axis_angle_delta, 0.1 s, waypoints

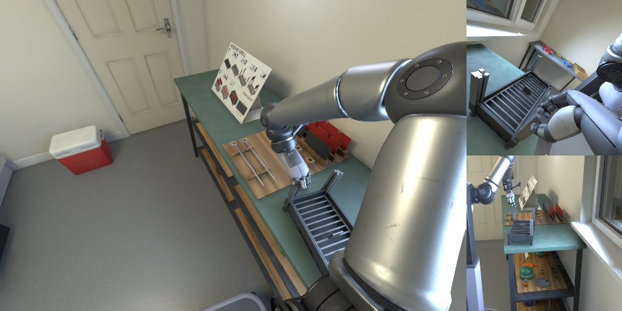R 350 -296 183, -3 -25 -97, -100 0 3, 15, tips 13 25 105, 20 53 105, 6 53 106, -8 36 47. Base. Head -18 48. Camera 126 -26 622, 64 -21 -74, -31 -95 0

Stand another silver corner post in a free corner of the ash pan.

position: 0.0 0.0 -1.0; rotation: 0.69 -0.28 -0.67 0.6; gripper: 0.0; thumb: 0.1 1.6 -0.5; index: -0.1 -0.7 -0.3; middle: -0.1 -0.8 -0.4; ring: 0.0 0.0 0.0
base: 0.0 0.0 0.0
head: 0.6 -0.1
